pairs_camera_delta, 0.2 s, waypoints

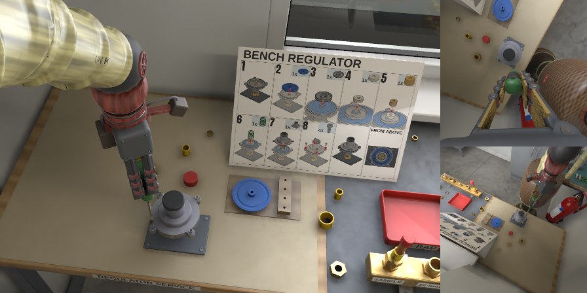R -141 58 815, 0 61 79, 36 74 -57, 30. Camera 950, 1 -61 -79

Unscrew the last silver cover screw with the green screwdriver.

position x=-2 y=-5 z=+4 rotation rx=+0.0 ry=+17.4 rz=+23.1 grip=-9
